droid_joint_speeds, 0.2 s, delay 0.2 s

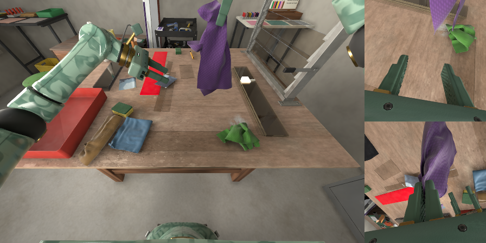R joints 118 16 -61 73 136 -145 -142, 592 -100 422, 37 6 -93, -90 29 -34, 3. L joints 81 32 -51 83 124 -81 -22, 615 67 252, 16 -81 -56, -99 -13 -11, 50. Torso joints 248. Base. Head 0 50. Camera 182 0 497, 64 0 -77, 0 -100 0

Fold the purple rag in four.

[0.00, 0.00, 0.00, 0.00, 0.00, 0.00, 0.00, 0.95, -0.25, -0.16, 0.14, 0.05, 0.08, 0.25, -0.17, 0.64, 0.000, 0.000, 0.000, 0.00, 0.00, 0.00]
